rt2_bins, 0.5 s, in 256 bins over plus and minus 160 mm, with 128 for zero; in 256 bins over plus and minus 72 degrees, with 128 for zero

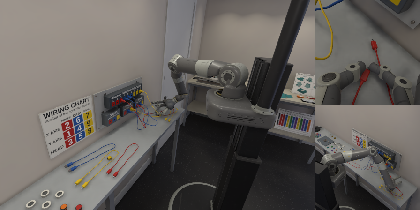R 526 -397 852, 73 30 -62, 51 -84 20, 7, tips 0 -16 175, 30 119 162, 0 14 178, -30 125 157. Base. Camera 250 907 1523, 19 -89 -41, -97 -23 6

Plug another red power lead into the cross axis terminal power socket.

0 128 127 152 124 139 129 220 128 123 128 128 126 129 128 132 128 128 128 128 128 128 128
